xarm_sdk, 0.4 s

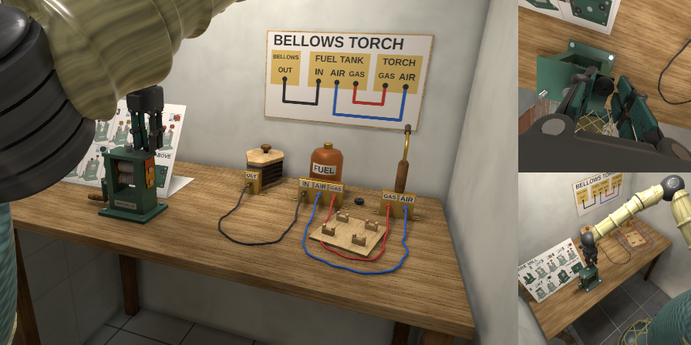R 696 17 203, 0 0 -100, -7 -100 0, 34. Base. Camera -169 -507 474, 91 23 -34, 25 -97 3
arm.set_servo_cartesian([696.2, 17.0, 203.3, -179.9, -0.2, -3.9])
arm.set_gripper_position(256)
base.move(0.0, 0.0, 0.0)

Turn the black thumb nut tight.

arm.set_servo_cartesian([696.1, 17.0, 203.5, -179.8, -0.2, 12.1])
